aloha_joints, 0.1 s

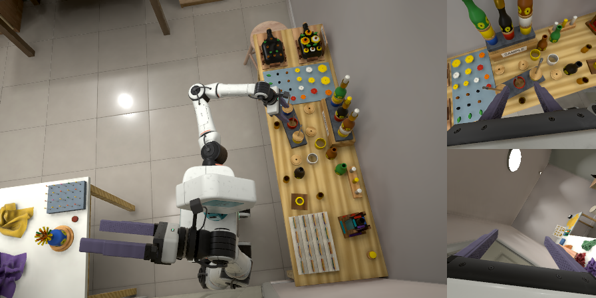R joints 156 -3 -15 31 10 69 -120, -105 -147 1023, -97 8 24, -20 36 -91, 128. L joints 109 109 -94 120 -92 79 7, 379 497 198, 46 -3 -89, -6 -100 0, 69. Torso joints 310. Base. Camera 224 -209 1694, -10 33 -94, 99 0 -10
[1.906, 1.898, -1.636, 2.088, -1.603, 1.374, 0.130, 0.54, 2.727, -0.058, -0.258, 0.533, 0.174, 1.210, -2.103, 1.00, 0.310, 0.000, 0.000, 0.000]

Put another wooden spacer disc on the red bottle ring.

[1.911, 1.794, -1.568, 2.127, -1.552, 1.429, 0.198, 0.54, 2.727, -0.057, -0.258, 0.534, 0.174, 1.210, -2.102, 1.00, 0.310, 0.000, 0.000, 0.000]
